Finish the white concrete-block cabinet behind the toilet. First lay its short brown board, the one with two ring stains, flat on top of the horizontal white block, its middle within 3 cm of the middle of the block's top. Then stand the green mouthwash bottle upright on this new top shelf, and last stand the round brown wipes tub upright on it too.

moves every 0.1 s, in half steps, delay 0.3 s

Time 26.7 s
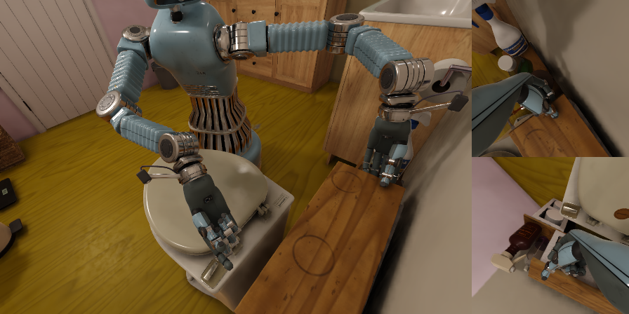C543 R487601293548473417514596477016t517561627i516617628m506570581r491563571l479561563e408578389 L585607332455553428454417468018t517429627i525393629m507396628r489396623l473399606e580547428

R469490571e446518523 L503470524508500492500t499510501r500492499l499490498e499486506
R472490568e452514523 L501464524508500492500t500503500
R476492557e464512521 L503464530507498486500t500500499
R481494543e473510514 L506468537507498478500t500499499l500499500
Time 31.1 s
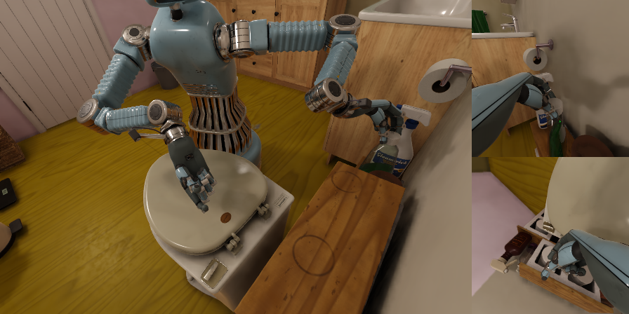C543 R474598322548473417514596477016t517561627i516617628m506570581r491563571l479561563e385586399 L604597369534581453414506449032t515434627i526384628m507386627r489392622l473389606e582549436

L498386498498530498500e497494548
L497396495498530498500e496496536
L497434497498518498500
L498476498
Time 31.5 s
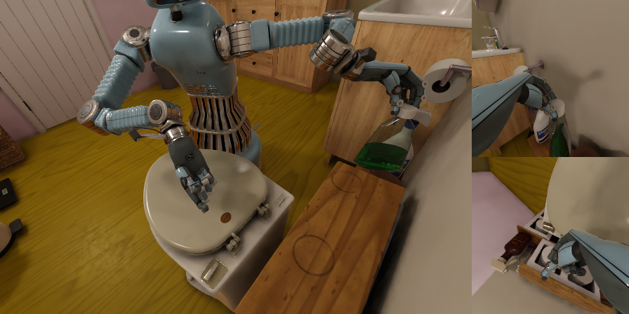C543 R474598322548473417514596477016t517561627i516617628m506570581r491563571l479561563e385587399 L604573369522582447405506469031t514434627i526385628m507389628r489394622l473391606e582547450

hold
R500498502 Lt505483497i497519496m499508498
hold
hold
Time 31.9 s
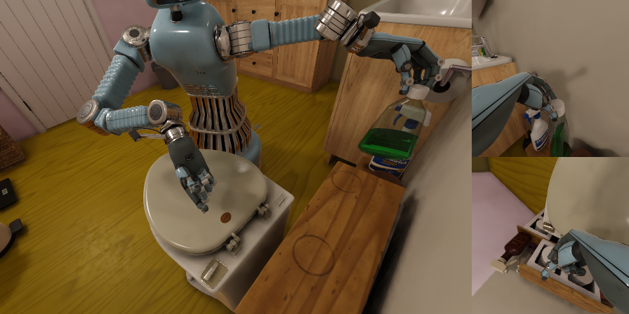C543 R474598322548473417514596477016t517561627i516617628m506570581r491563571l479561563e385587399 L603562368516581444402506480031t514434627i526385628m507389628r489394622l473391606e582546455

hold
hold
hold
hold
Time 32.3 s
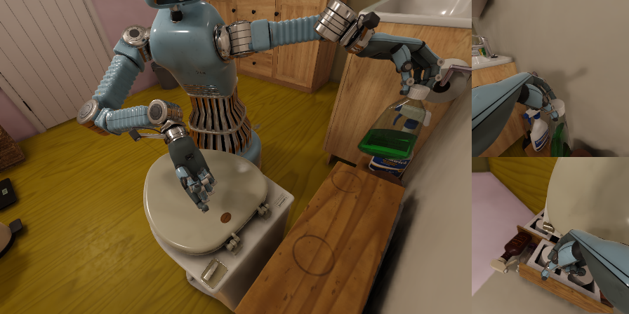C543 R474598322548473417514596477016t517561627i516617628m506570581r491563571l479561563e385587399 L603562368516581444402506480031t516434627i526384628m506389627r489394622l473391606e582546455

hold
hold
hold
hold
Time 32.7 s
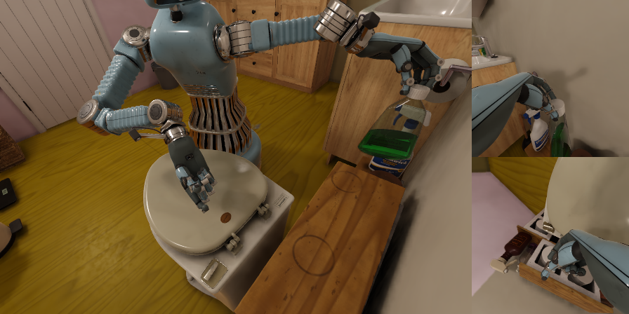C543 R474598322548473417514596477016t517561627i516617628m506570581r491563571l479561563e385587399 L603562368516581444402506480031t516434627i526384628m506389627r489394622l473391606e582546454

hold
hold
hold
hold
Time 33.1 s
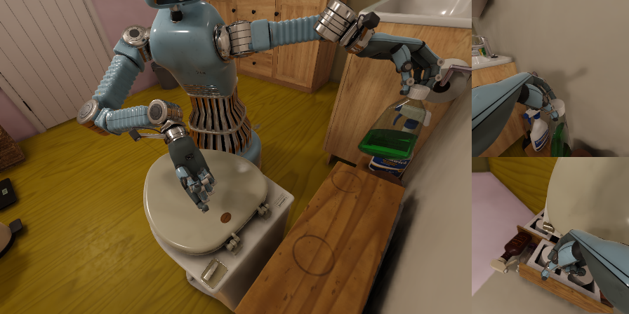C543 R474598322548473417514596477016t517561627i516617628m506570581r491563571l479561563e385587399 L603562368516581444402506480031t516434627i526384628m506389627r489394622l473391606e582546454

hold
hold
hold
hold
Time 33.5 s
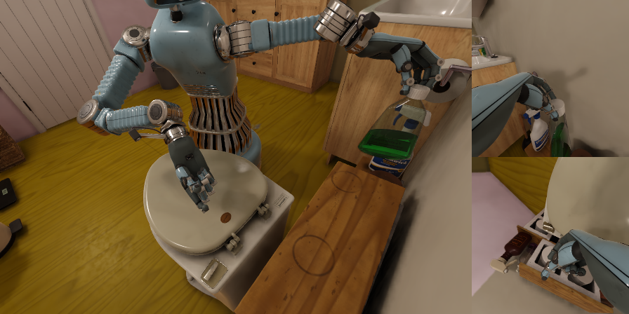C543 R474598322548473417514596477016t517561627i516617628m506570581r491563571l479561563e385587399 L603562368516581444402506480031t516434627i526384628m506389627r489394622l473391606e582546454

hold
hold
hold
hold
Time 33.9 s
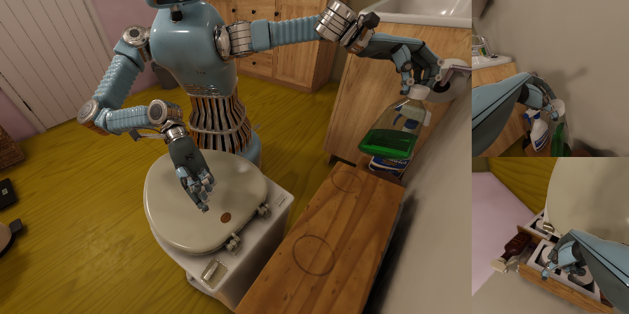C543 R474598322548473417514596477016t517561627i516617628m506570581r491563571l479561563e385587399 L603562368516581444402506480031t516434627i526384628m506389627r489394622l473391606e582546454

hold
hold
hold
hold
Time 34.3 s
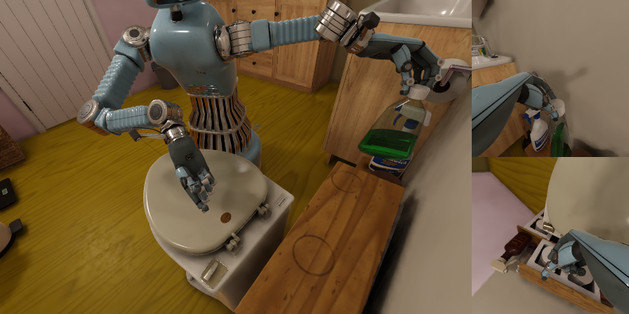C543 R474598322548473417514596477016t517561627i516617628m506570581r491563571l479561563e385587399 L603562368516581444402506480031t516434627i526384628m506389627r489394622l473391606e582546454

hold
L481460482500516500500
L464430457500530500500
L447438440500532500500e502482463
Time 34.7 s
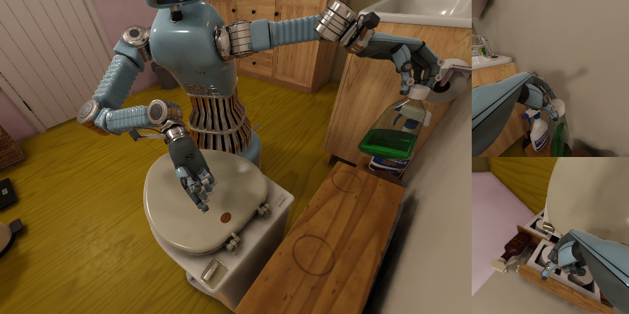C543 R474598322548473417514596477016t517561627i516617628m506570581r491563571l479561563e385587399 L603562368516581444402506480031t516434627i526384628m506389627r489394622l473391606e582546454

L438466428500530500500i497520495m501507499e501480452
L433486421498528500500e498480445
L431494421498524500500
L430500419498524500500
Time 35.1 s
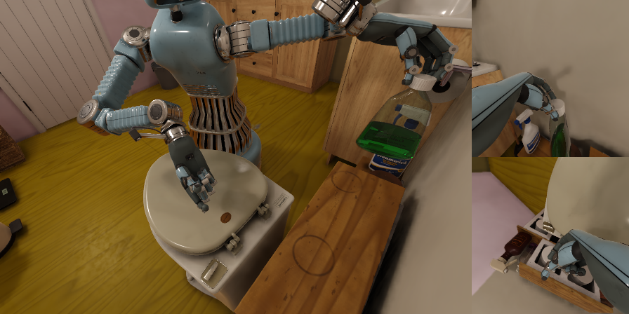C543 R475598322548473417514596477016t517561627i516617628m506570581r491563571l479561563e385587399 L594552357505582443400506500031t516434627i526384628m506389627r489394622l473391606e582544450

L430500419498524500500
L431498421498524500500
L431498421498522500500e482474440
L430498419498522500500e478470441
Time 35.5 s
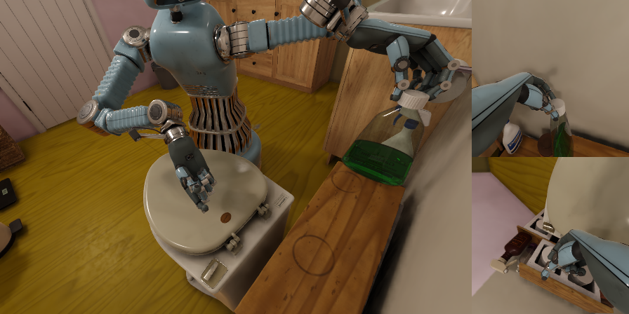C543 R474598322548473417514596477016t517561627i516617628m506570581r491563571l479561563e385587398 L578551339494582443402506519031t517434627i525384628m507389628r489394622l473391606e581540436

L430498419498524500500
R498500500 L435498421498524500500
L438498424498522500500
L443496431498518500500
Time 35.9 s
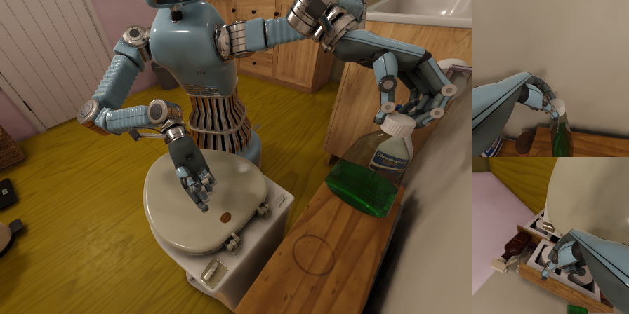C543 R474598322548473417514596477016t517561627i516617628m506570581r491563571l479561563e385587399 L562552321484582445407506536031t517434627i525384628m507389628r489394622l473391606e577534422

L449496438498518500500
L460498450498516500500
L469502462498514502500
L477512472498510500500
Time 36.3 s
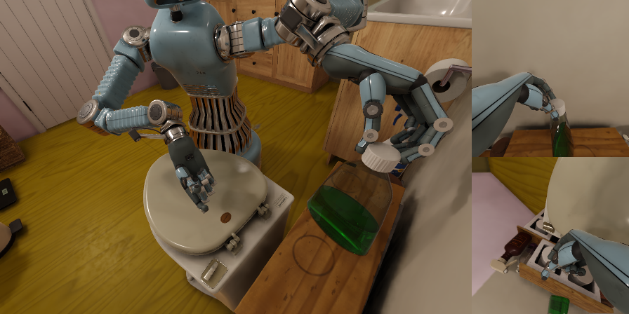C543 R474598322548473417514596477016t517561627i516617628m506570581r491563571l479561563e385587399 L548552304475582448414506550031t517434627i525384628m507389628r489394622l473391606e570530409

L486520483
L494520493
L500516500
hold
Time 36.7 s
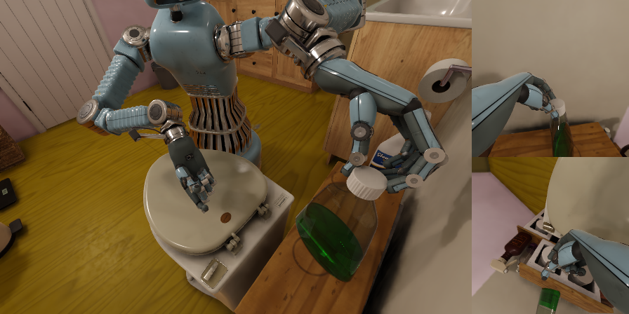C543 R474598322548473417514596477016t517561627i516617628m506570581r491563571l479561563e385587399 L541555296470582451419506558031t517434627i525384628m507389628r489394622l473391606e566528403

L502508502
hold
hold
L502508500t502487498i498515497m500505499
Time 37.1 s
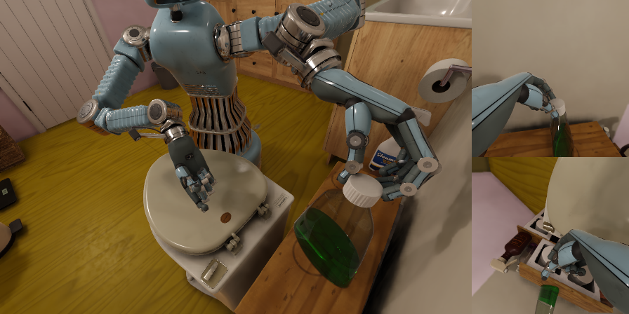C543 R474598322548473417514596477016t517561627i516617628m506570581r491563571l479561563e385587399 L540557295470581450419506558031t517434627i525384628m507390627r489394622l473391606e566528403

Lt500496499i499505499m500502499
L502506502t500501500i500499500m500499500r500499500l500499500
L502504502t500503500i500497500m500496500r500496500l500496500
Lt500504500i500495500m500494500r500494500l500494500
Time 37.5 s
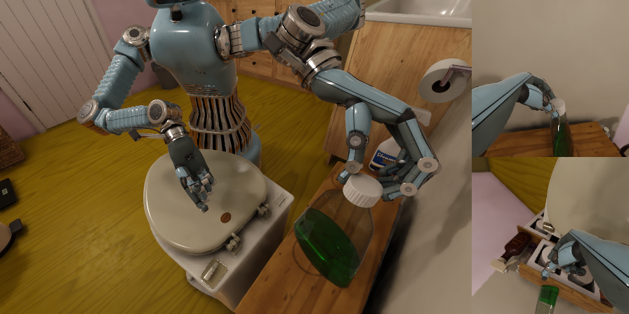C543 R474598322548473417514596477016t517561627i516617628m506570581r491563571l479561563e385587399 L540557295470581450419506558031t517435627i525384628m507390627r489394622l473391606e566528403

L503498503t500517500i500483499m500483500r500481501l500481500
L506484509t499529499i500474499m500475500r500472501l500469500
L510468518t499541498i500470499m500478501r500469500l500464499
L520460532500498502500t499528498i500482499m500479499r500476499
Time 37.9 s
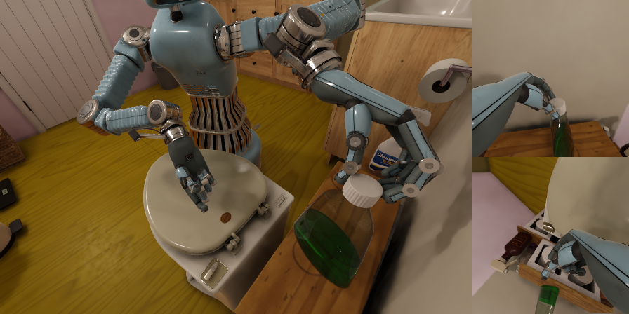C543 R474598322548473417514596477016t517561627i516617628m506570581r491563571l479561563e385587399 L541558295470581450419506558039t517438627i525380628m507385627r489390622l473387606e566528403

L533462546500494502500t500511499i500493500m500485500r500484498l500492500
L550490558500488502500r500492499l501502502
L563520568499484504500t500498500l499500500e537522561
L567534571499482506500l499499499e536524568
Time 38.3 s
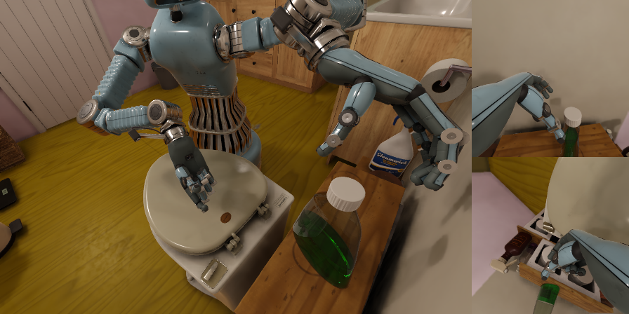C543 R474598322548473417514596477016t517561627i516617628m506570581r491563571l479561563e385587399 L544551300470581450418505557106t516476626i525349627m507356628r489355623l473347605e568529406

L568536573501482506500e532524571
L566536573501482506500t500500499l500499500e526522570
L568536573501482504500
L567536571501482504500
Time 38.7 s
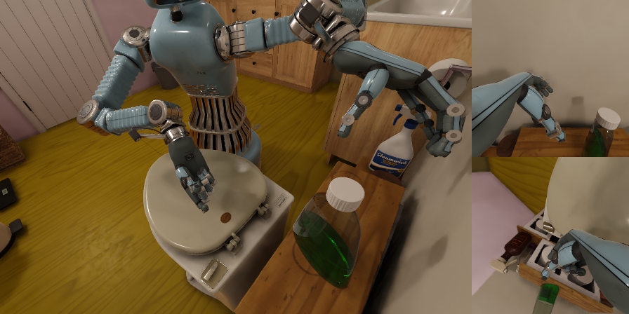C543 R474598322548473417514596477016t517561627i516617628m506570581r491563571l479561563e385587399 L558555315474580446412503547107t517473627i525349628m507350628r489349622l472348606e576533418

L565540571501482506500
L563546570501480506500
L560552566501480506500e504518565
L555560561501482504500
